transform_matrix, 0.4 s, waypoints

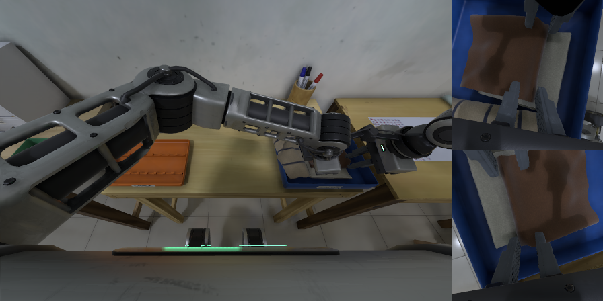R 338 -381 53, 24 9 -97, 97 -1 24, 22. L 338 -282 51, 22 -44 -87, -97 0 -25, 22. Base. Head 0 56. Camera 111 0 446, 56 0 -83, 0 -100 0
right matrix: -0.017 0.970 0.242 0.338 0.996 -0.005 0.091 -0.381 0.089 0.243 -0.966 0.053; gripper: 0.022
left matrix: -0.111 -0.969 0.219 0.338 -0.897 0.003 -0.441 -0.282 0.427 -0.245 -0.870 0.051; gripper: 0.022
base: 0.000 0.000 0.000
head: -0.001 0.980

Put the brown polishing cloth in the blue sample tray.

right matrix: -0.002 0.996 0.087 0.345 0.996 -0.005 0.088 -0.381 0.088 0.087 -0.992 0.130
left matrix: -0.041 -0.996 0.077 0.346 -0.906 0.005 -0.424 -0.257 0.422 -0.087 -0.902 0.129
head: -0.003 0.978
